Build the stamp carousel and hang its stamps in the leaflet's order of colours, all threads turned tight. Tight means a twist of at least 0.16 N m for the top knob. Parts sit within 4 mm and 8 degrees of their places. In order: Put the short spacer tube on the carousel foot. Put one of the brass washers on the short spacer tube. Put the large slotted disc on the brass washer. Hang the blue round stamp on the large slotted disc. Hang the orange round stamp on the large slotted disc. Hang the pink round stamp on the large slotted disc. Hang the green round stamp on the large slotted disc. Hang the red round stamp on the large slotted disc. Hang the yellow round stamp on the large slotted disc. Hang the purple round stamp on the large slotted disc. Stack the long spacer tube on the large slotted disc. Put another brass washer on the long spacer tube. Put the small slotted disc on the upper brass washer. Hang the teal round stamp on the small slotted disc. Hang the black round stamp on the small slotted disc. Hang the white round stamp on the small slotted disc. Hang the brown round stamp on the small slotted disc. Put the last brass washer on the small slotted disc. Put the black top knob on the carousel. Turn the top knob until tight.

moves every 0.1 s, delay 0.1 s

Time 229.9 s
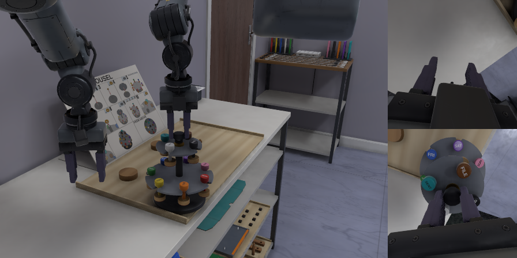C523 R491599473500600500599500490030e492500540 L440608433500600500600500508053e446497372

R500500499500551500500e499498499
R500500499500551500500e499498499
R500500499500546500500
R500500499500539500500
R500500499500525500500
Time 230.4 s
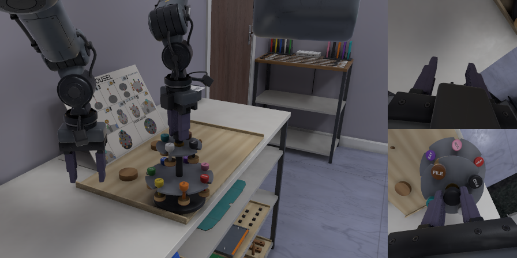C523 R491599473501600500560500420030e492501540 L440608432500600500600500508053e446497372

hold
hold
R500500499500500500510
hold
hold
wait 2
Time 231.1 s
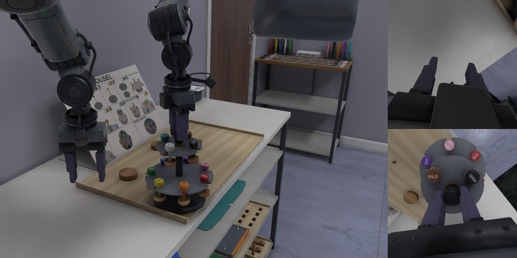C523 R491599473501600500548500412039e493503541 L440608432500600500600500508053e446497372

hold
R500500501500499500500
R500500501500488500500e499495500
R500500500500473500500
R500500500500460500500
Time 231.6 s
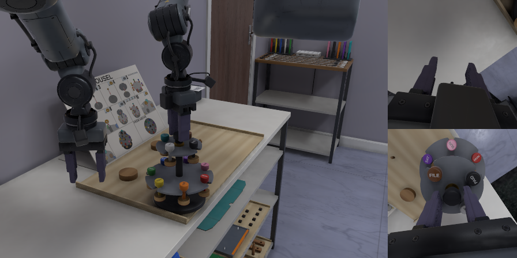C523 R491599473501600500559500419040e493502540 L440608432500600500600500508053e446497372

R500500500500453500500e496487496
R500500500499450500500
R500500500499449500500
R500500500500449500500e496485495
R500499500500449500500
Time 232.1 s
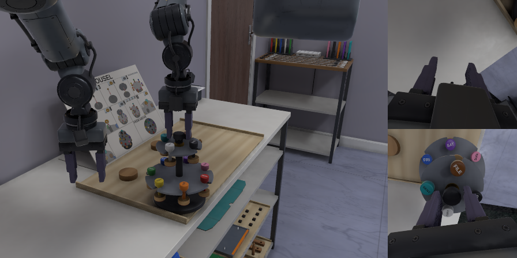C523 R491599473500600500600500497040e491496539 L440608432500600500600500508053e446497372

R500499500500449500500
R500500500500449500500e497486492
R500500500500449500500
R500499500500449500500
R500499500500448500500e497484490
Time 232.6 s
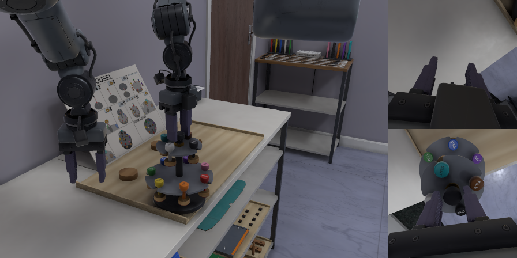C523 R491599473500600500559500581040e489488534 L440608432500600500600500508053e446498372

R500500501500449500500
R499500500500449500500
R500500500500449499500
R500500500500449500500e498484487
R500500500499449500500
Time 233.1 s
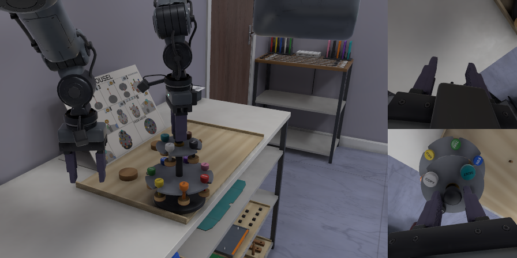C523 R491599473500600501466500594040e488481529 L440608432500600500600500508053e446497372

R500499500500448500500e500493496
R500500500500449500500
R500500500500449499500e500501501
R500499500500449499500e500501502
R500500500500449500500e500500500
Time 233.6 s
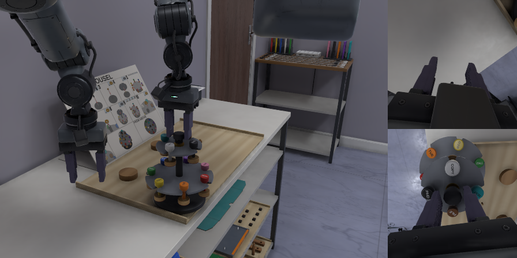C523 R491599473500600500401500514040e487477526 L440608432500600500600500508053e446497372

R500500500500449500500e500500500
R500500500500448500500e500500501
R500500500499449500500e501501503
R501500500500454499500
R500500500500462499500
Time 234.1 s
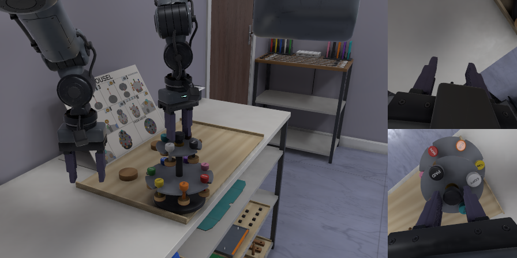C523 R491599473500600500425500434040e487477526 L440609432500600500600500508053e446497372

R499499500500476500500
R500500500500491500500
hold
R500500500500500500460
hold
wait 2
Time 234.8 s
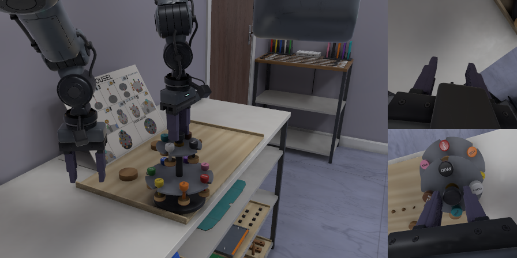C523 R491599473500600500448500415040e487474524 L440608432500600500600500508053e446498372

hold
hold
R500500500500501500500
R500500500500512500500
R500500500500527500500
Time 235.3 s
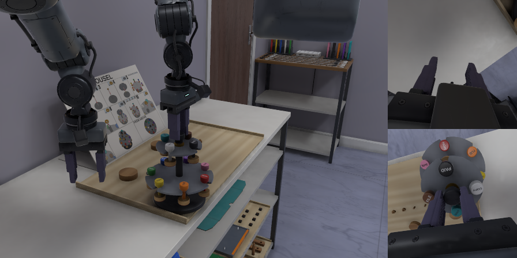C523 R491599473500600500445500416029e487475524 L440608432500600500600500508053e446498372

R500500500500540500500
R500500500500547500500
R500500500500550500500
R500500500500551500500
R500500500500551500500
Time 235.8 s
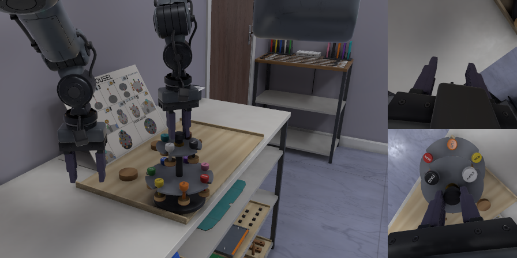C523 R491599473500600500404500473029e488481530 L440608432500600500600500508053e446498372

R500500500500552500500
R500500500500552500500e501512507
R501501500500551500500
R501501500500551500500
R501501500500551500500
